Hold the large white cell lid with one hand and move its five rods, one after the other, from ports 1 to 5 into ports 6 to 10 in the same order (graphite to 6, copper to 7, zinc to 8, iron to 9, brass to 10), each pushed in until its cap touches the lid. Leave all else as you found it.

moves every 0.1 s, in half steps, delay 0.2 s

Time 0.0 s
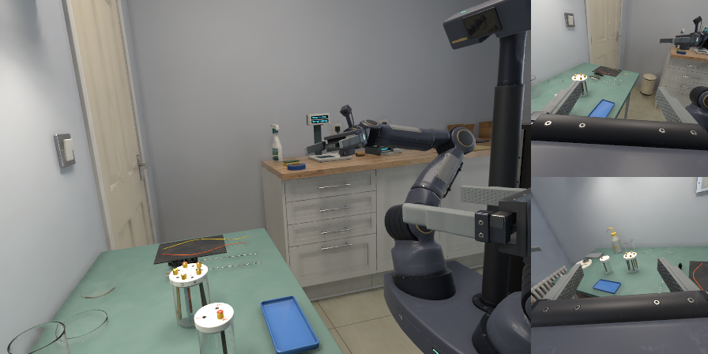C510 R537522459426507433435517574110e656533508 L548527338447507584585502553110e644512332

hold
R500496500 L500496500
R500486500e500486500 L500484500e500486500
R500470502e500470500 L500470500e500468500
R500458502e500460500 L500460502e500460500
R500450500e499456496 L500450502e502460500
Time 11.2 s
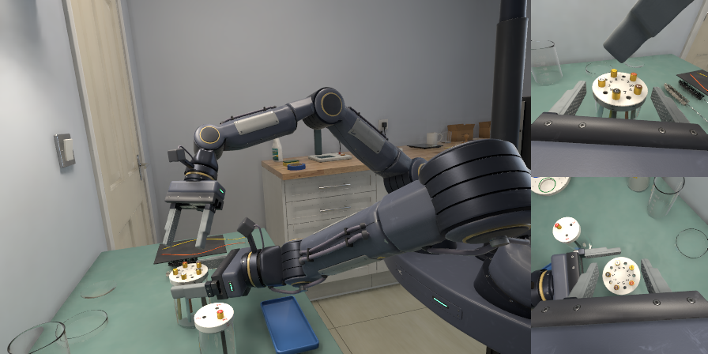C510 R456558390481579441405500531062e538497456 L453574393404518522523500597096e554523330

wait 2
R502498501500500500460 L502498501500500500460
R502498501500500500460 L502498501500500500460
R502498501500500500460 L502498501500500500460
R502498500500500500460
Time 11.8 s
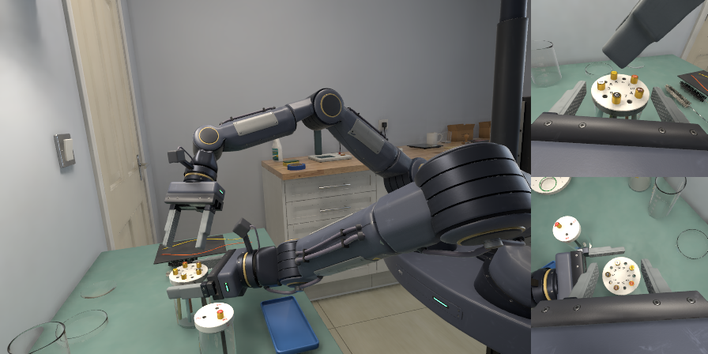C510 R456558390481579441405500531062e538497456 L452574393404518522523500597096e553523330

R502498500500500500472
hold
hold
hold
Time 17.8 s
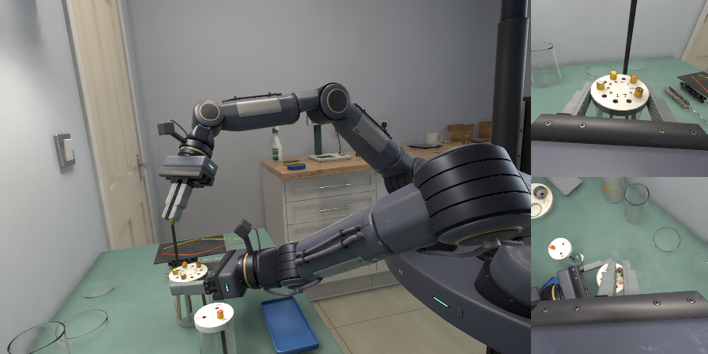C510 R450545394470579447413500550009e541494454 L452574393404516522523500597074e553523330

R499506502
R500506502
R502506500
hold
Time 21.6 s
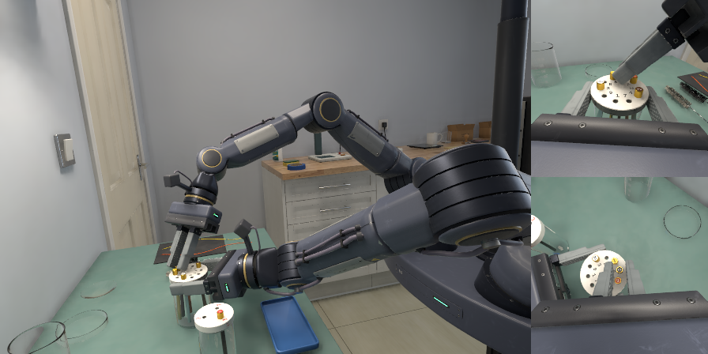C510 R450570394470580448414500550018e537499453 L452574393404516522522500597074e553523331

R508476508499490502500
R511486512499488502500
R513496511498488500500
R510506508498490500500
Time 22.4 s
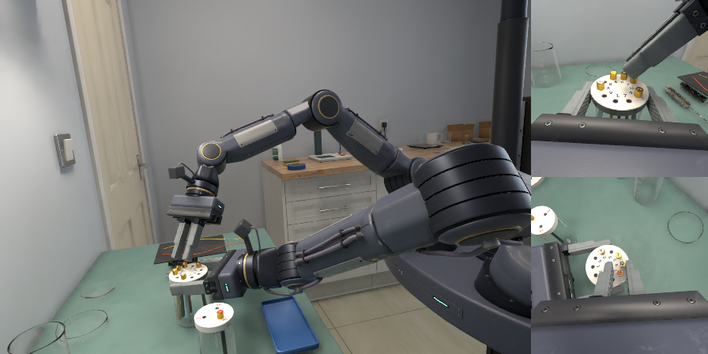C510 R452567396475579444409500541018e536498458 L452574393404516522523500597074e553523330

R502502501
hold
hold
hold
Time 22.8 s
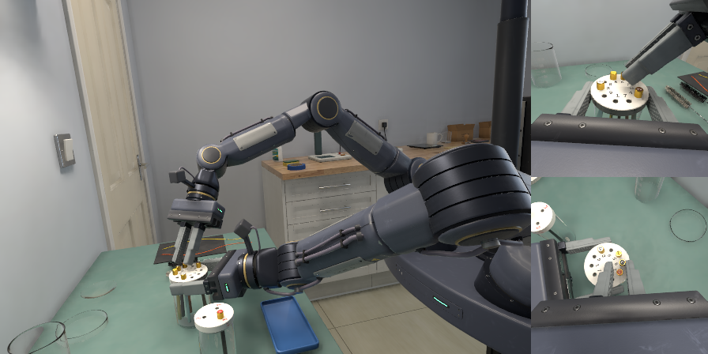C510 R452569396475579444409500541018e536498458 L452574393404516522523500597074e553523330

R500498500500500500482
hold
hold
R502498501
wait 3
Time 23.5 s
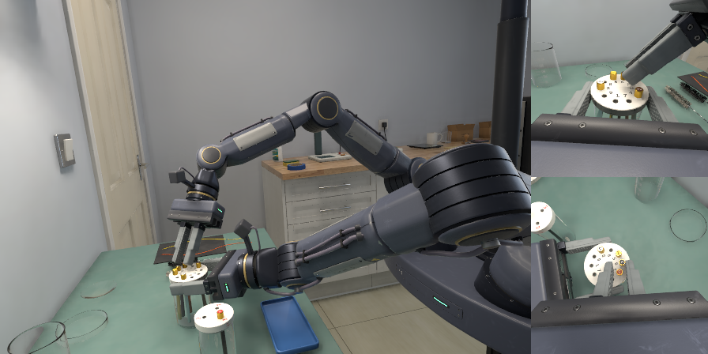C510 R452569396475579444409500541018e536498458 L452574393404516522523500597074e553523330

hold
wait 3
R502494501
R502482501
R500466500
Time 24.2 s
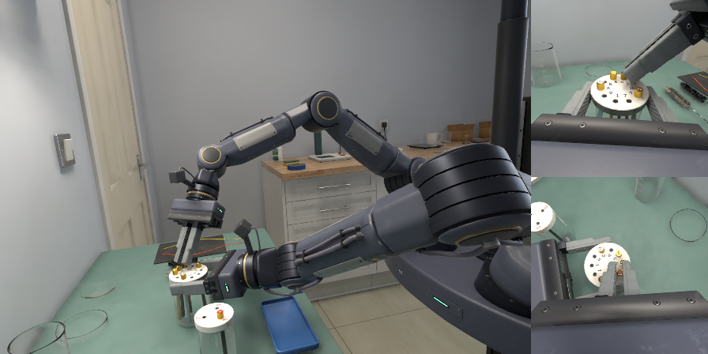C510 R452569396475579444409500541009e536498458 L452574393404516522523500597074e553523330

R502454500
R502446501
R502444501
R502440501
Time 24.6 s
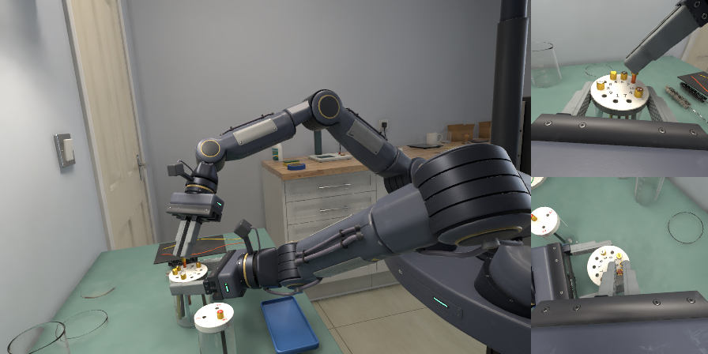C510 R452564396475579444409500541009e537497457 L452574393404516522523500597074e553523330

R502438501
R502444501
R502456500500494500500
R502462501500480500500
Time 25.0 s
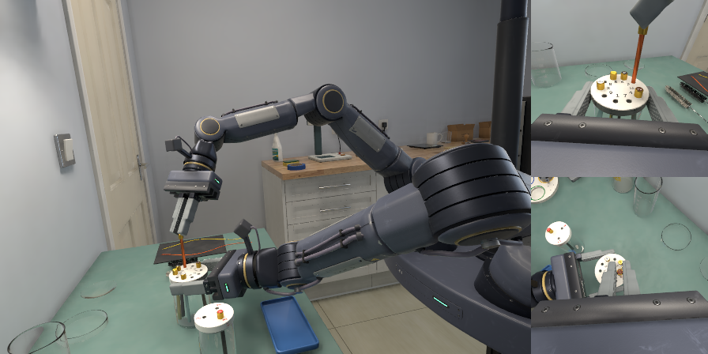C510 R452550396475579444409500541009e540494457 L452574393404516522523500597074e553523331

R512472497500472500500
R528484489500470500500
R541494482500470500500
R547500481500470500500
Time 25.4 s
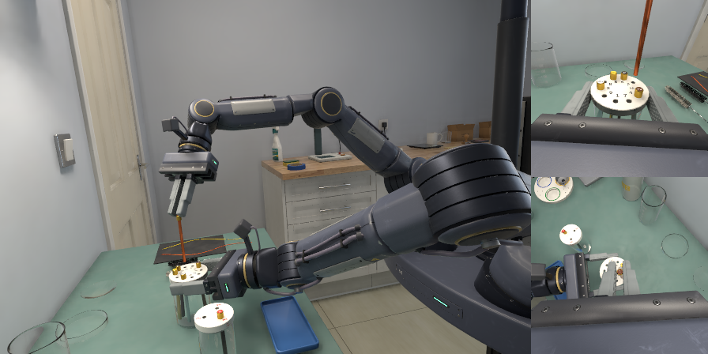C510 R453543396482579441404500529009e538496457 L452574393404516522523500597074e553523330

R536506486500476500500
R519508494
R504510501
R500506502
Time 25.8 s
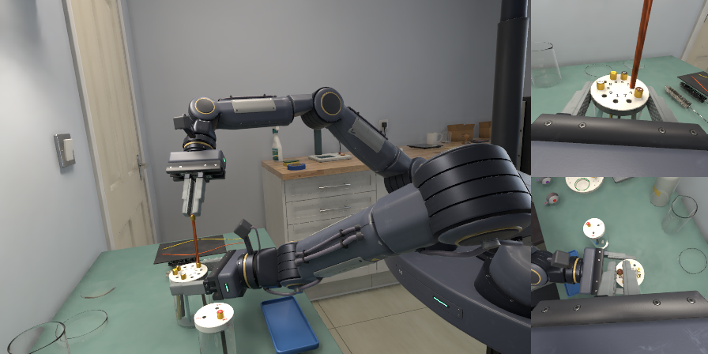C510 R462542392494579439400499508009e538496458 L452574393404516522523500597074e553523331

hold
hold
hold
R504504499
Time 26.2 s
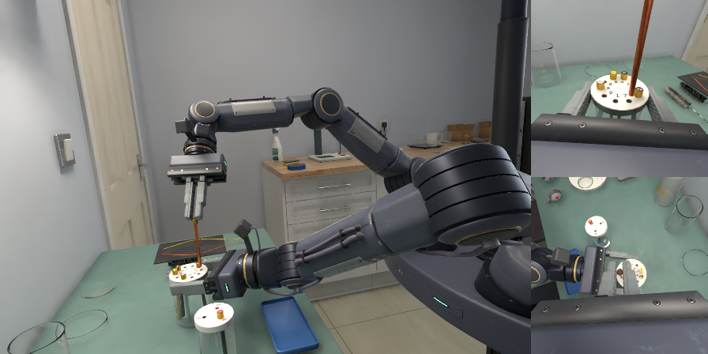C510 R462544392495579438400500507009e538496458 L452574393404516522523500597074e553523330

R503510497
R502510500
R500506502
R500506502
R502508500
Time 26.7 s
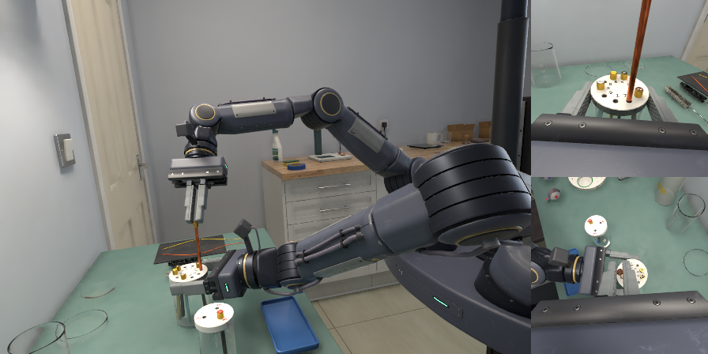C510 R462546391495579438400500507009e537496458 L452574393404516522523500597074e553523331

hold
hold
hold
R500508502
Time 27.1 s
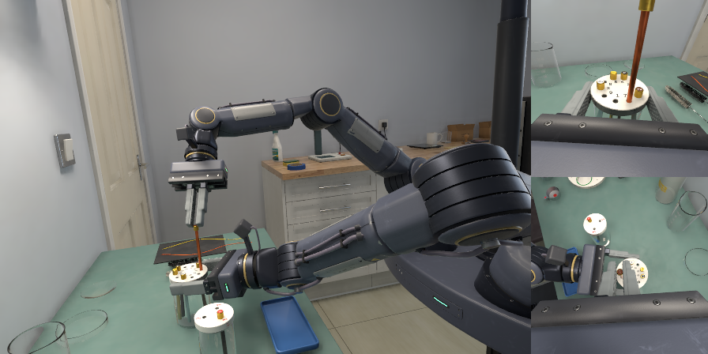C510 R462547391495579438400500507009e537497458 L452574393404516522523500597074e553523330

R500520502
R502532501
R502536501
R502530501
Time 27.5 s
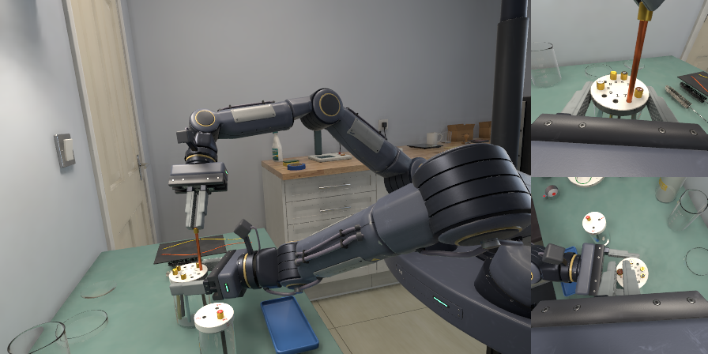C510 R462550392495579438400500507009e537497458 L452574393404516522523500597074e553523330

R502520501
R502516501
R500516502
R500516502
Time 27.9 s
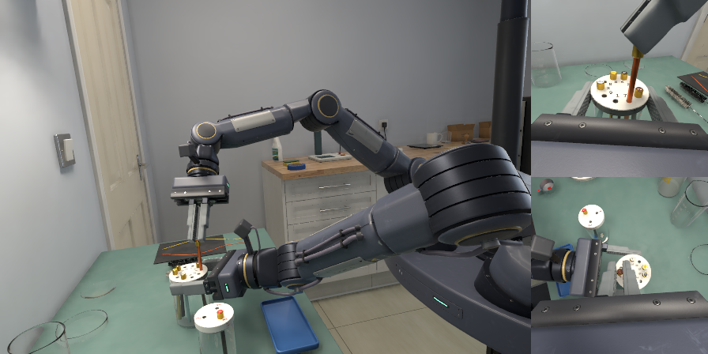C510 R462556392495578438400499507009e536498459 L452574393404516522523500597074e553523331

R502516501
R502530501
R500544502
R500550502
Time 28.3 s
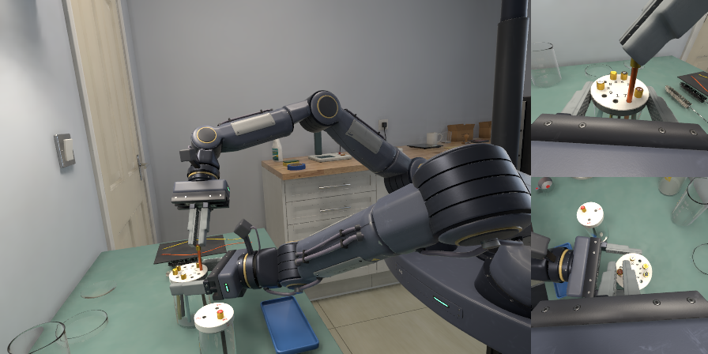C510 R462558392495578438400499507009e536498459 L452574393404516522523500597074e553523331

R502548501
R500538502
R500526502
R500512502
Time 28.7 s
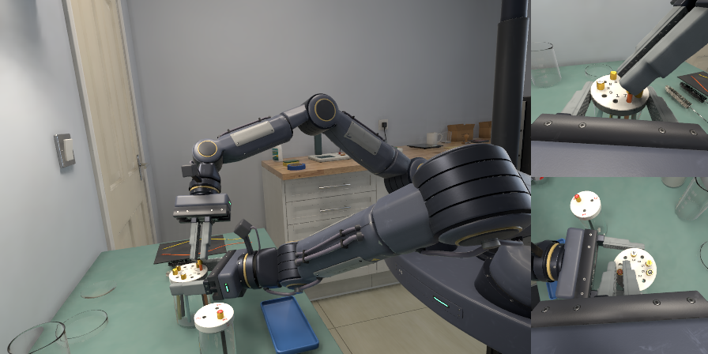C510 R462567391495578438400499507009e534501459 L452574393404516522523500597074e553523330

R500502502
hold
hold
R502506501502500500510
R502506501502500500509
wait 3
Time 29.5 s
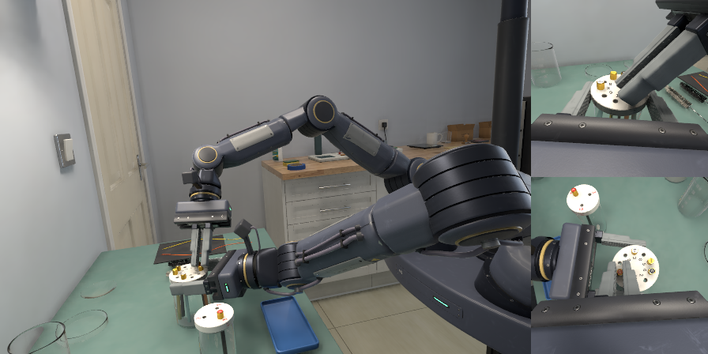C510 R462569391495578438400500507009e534501459 L452574393404516522523500597074e553523330

R500498500500500500500
R500492500
R502482500
R494476493498506500500
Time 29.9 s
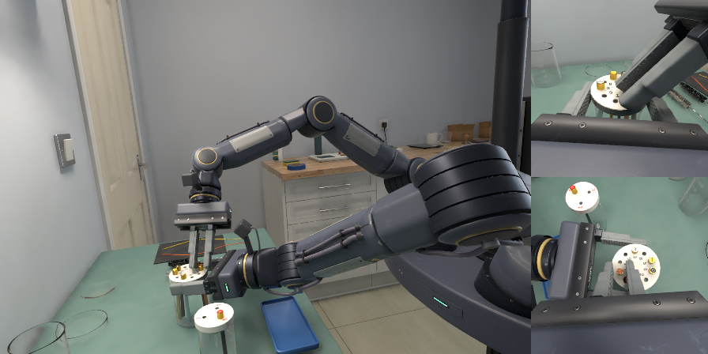C510 R462570391496579439400500507018e533501459 L452574393404516522523500597074e553523330

R481478480494518501500
R473488471492524502500
R470498468490526502500
R476506475492522502500
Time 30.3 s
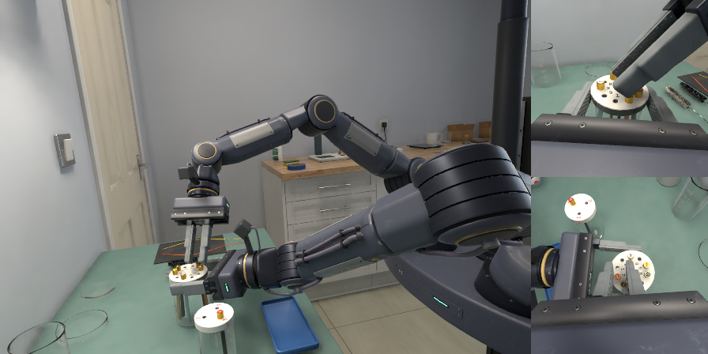C510 R459565389490577437401500516018e534501457 L452574393404516522523500597074e553523330

R489512488
R500512498
R500510502
hold
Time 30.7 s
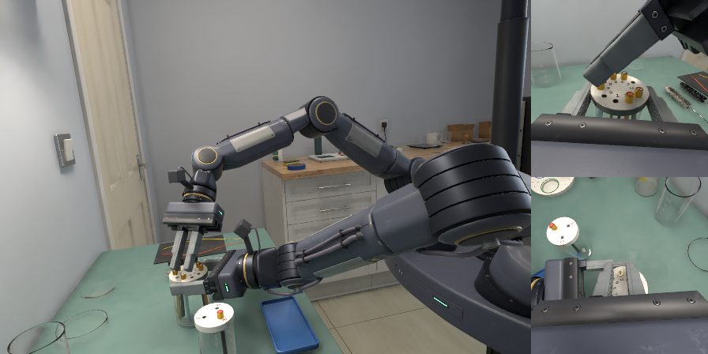C510 R455567384482574436404500527018e534502455 L452574393404516522523500597074e553523331

R502502501
hold
hold
hold
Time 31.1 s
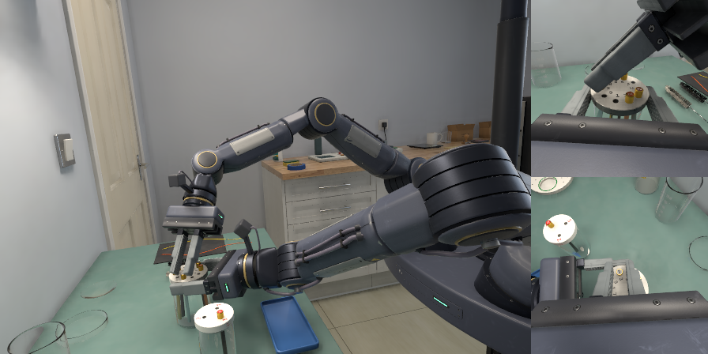C510 R455568384482574436404500527018e534502455 L452574393404516522523500597074e553523330

R500498500500500500482
hold
hold
hold
hold
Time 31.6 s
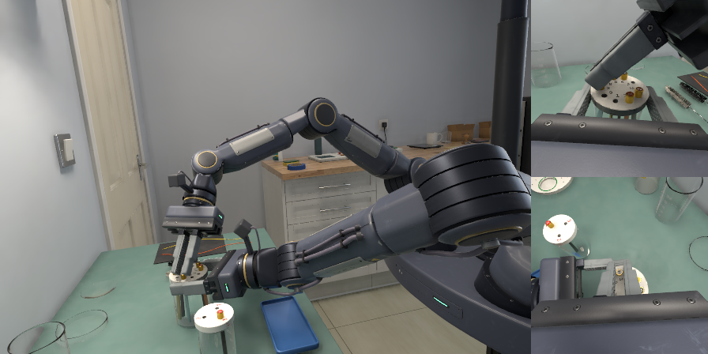C510 R455568384482574436404500527010e533502455 L452574393404516522523500597074e553523331

hold
R502496501
R500494502
R500482502
R502466501
R502452501
R502446501
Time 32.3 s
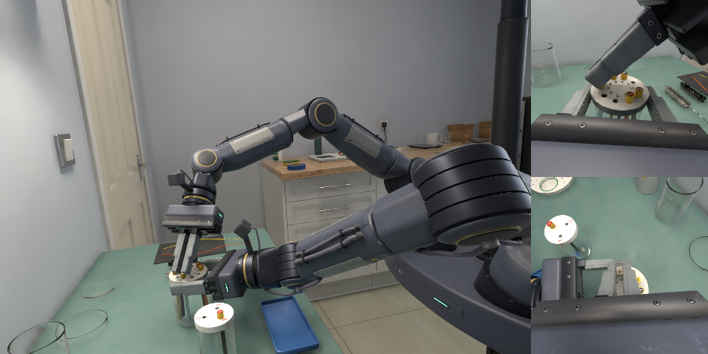C510 R455567384482575436404500527009e534502455 L452574393404516522523500597074e553523331

R502444500
R502438501
R502438501
R503446503
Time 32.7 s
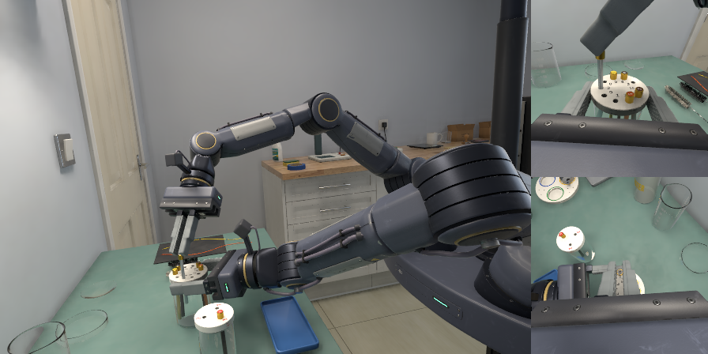C510 R455557384482575436404500527009e536500454 L452574393404516522523500597074e553523330

R502458501
R500460502500496500500
R499470502500494500500
R491482506500494500500
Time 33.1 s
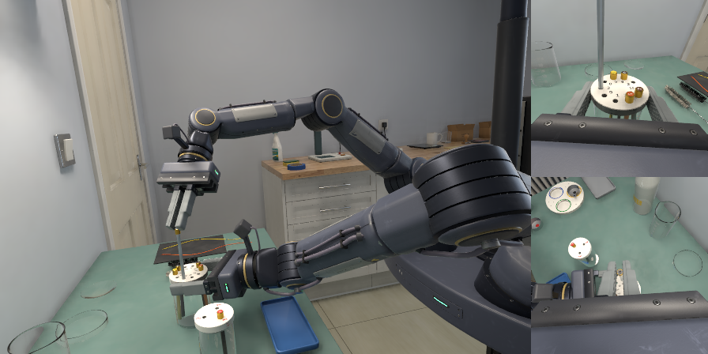C510 R455545384482574436404500527009e538497454 L452575393404516522523500597074e553523330

R487496507500494500500
R485502508500494500500
R491506506500496500500
R497508505
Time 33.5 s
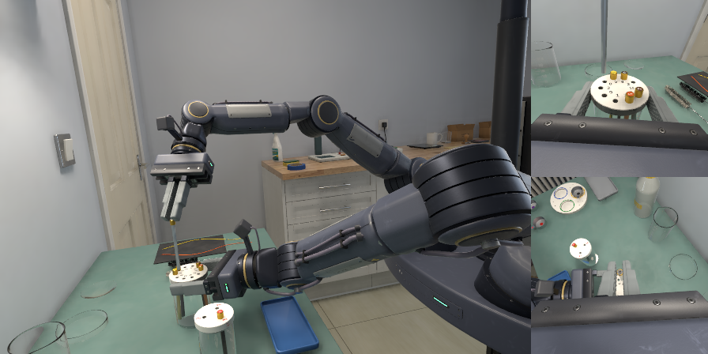C510 R452542386485574435403500522009e535501453 L452575393404516522523500597074e553523330

R502508501
R502506500
hold
hold
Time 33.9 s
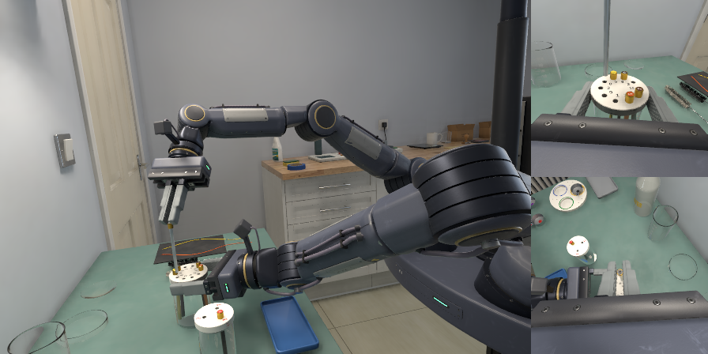C510 R451544386486574435402500521009e533504453 L452575393404516522523500597074e553523330

hold
R504504501
R506510499
R502510500
R500506500
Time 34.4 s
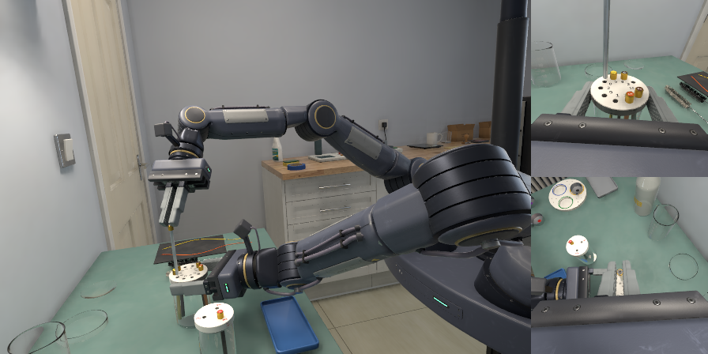C510 R452545386486574435402500521009e533503453 L452575393404516522523500597074e553523330

R500506502
R502506501
hold
hold
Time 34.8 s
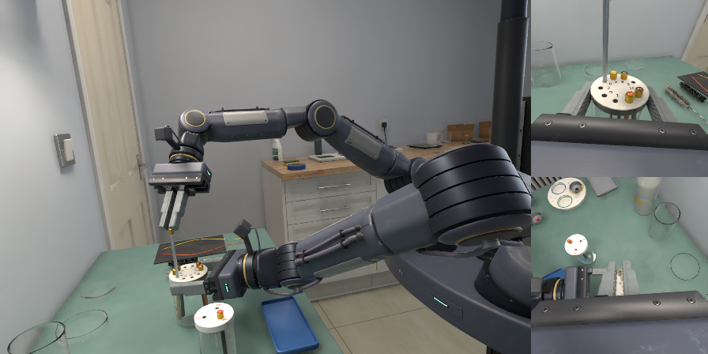C510 R451547386486574435402500521009e533504453 L452575393404516522523500597074e553523330

hold
R502510501
R502522501
R502532501
R502534500
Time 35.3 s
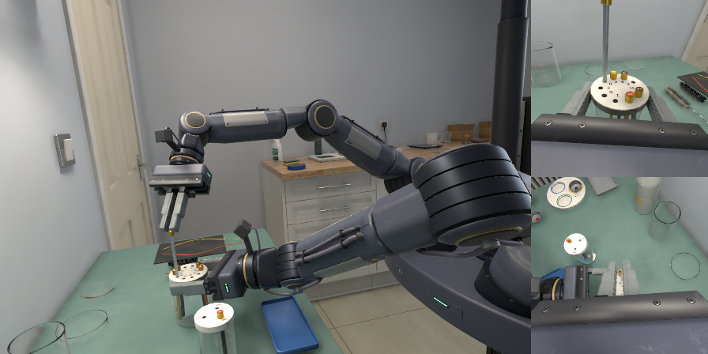C510 R451549386486574435402500521009e533504454 L452575393404516522523500597074e553523330

R502532501
R500522502
R500514502
R500516502
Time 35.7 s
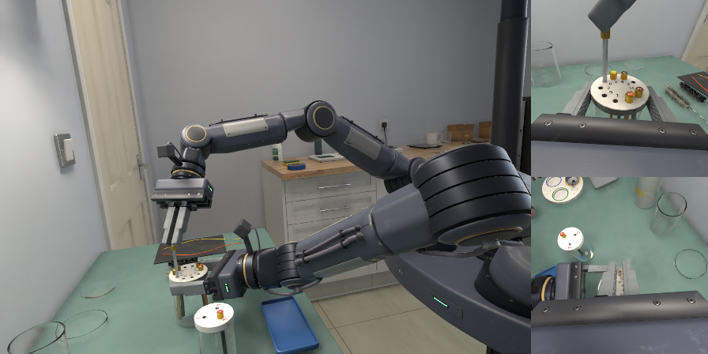C510 R451555386486574435402500521009e532504454 L452575393404516522523500597074e553523330

R502516501
R503516503
R502530501
R500546502
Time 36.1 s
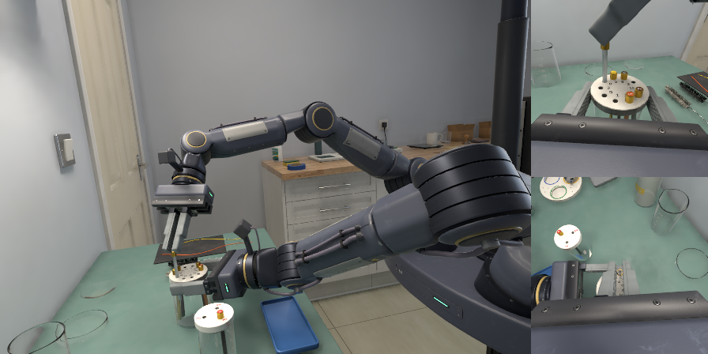C510 R451557386485574434402500521009e532505455 L452575393404516522523500597074e553523330

R500550502
R502546501
R503538503
R500528502
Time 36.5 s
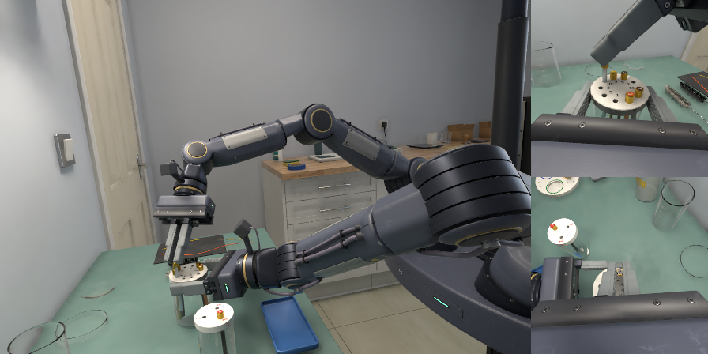C510 R451565386486574434402500521009e531507455 L452575393404516522523500597074e553523330

R500512502
R503502503
hold
hold
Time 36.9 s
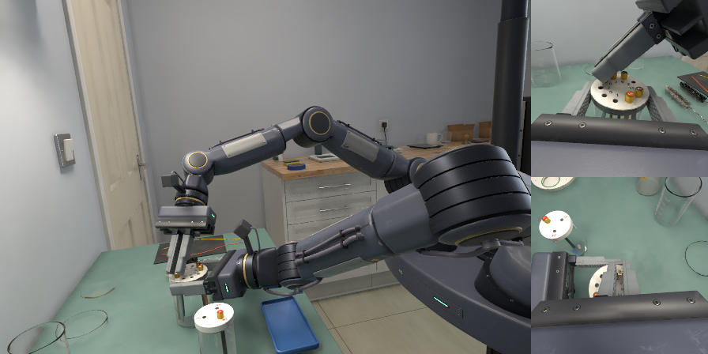C510 R451568386486574434402500521009e530507455 L452575393404516522523500597074e553523330

R500506502502500500510
R500506502502500500509
hold
R502502500
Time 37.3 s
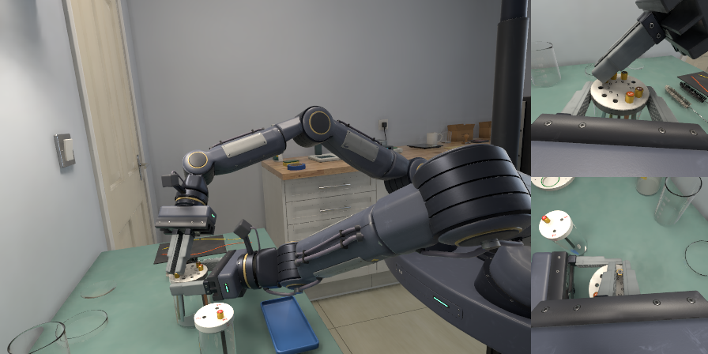C510 R451569386486574435402500521015e530508455 L452575393404516522523500597074e553523330

R502496501
R502484501
R511476512500496500500
R527478529500488500500
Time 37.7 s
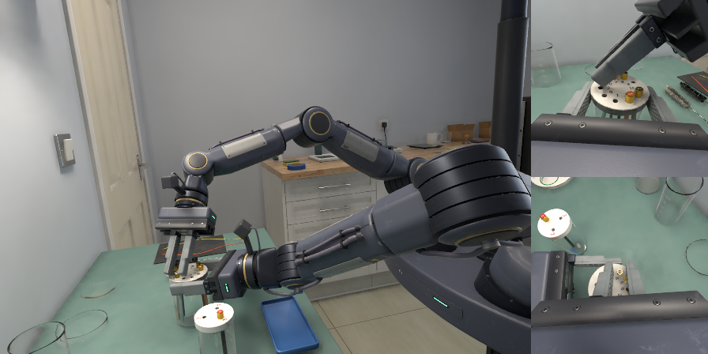C510 R451569386486575435402500521018e530508455 L452575393404516522523500597074e553523330

R538488540500484500500
R541496544500482500500
R532506534500486500500
R516514517500492500500
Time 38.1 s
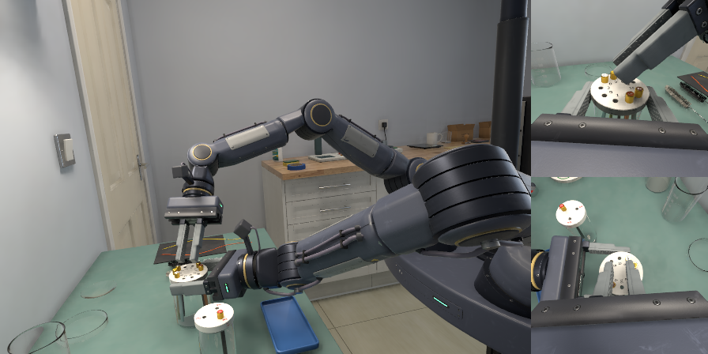C510 R458565394493575434401500511018e533502462 L452575393404516522523500597074e553523330

R505516503
R500512500
R500506500
R502502500
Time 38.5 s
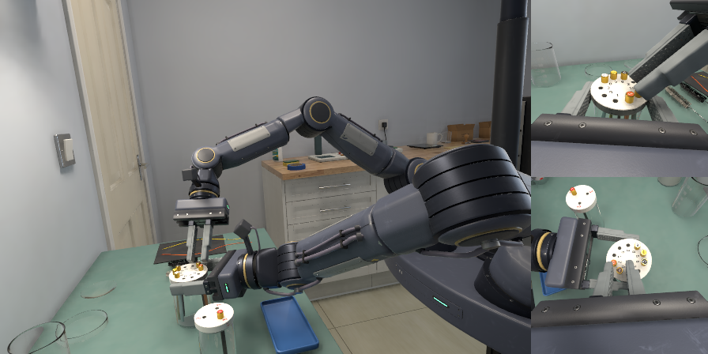C510 R460568396495575433400500507018e533502463 L452575393404516522523500597074e553523330

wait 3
R502498501500500500482
hold
hold
R502500500
